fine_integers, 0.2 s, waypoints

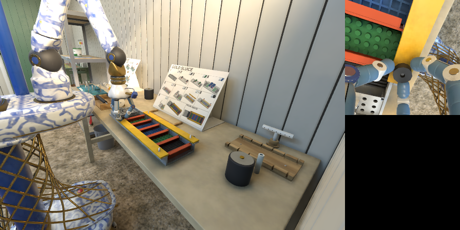R 272 -242 63, 0 -1 -100, -98 21 0, 27, tips 0 -21 145, 19 9 146, -19 12 146. Base. Camera 27 -889 348, 60 71 -38, 77 -63 4
27189,-24246,6341,19752,-24375,76,2718,0,-2071,14518,1941,941,14583,-1878,1236,14607,0,0,0

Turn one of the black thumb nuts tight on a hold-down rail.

27176,-24216,6329,19768,-24359,59,3269,0,-2424,14654,2137,1215,14669,-2111,1229,14633,-10,18,2
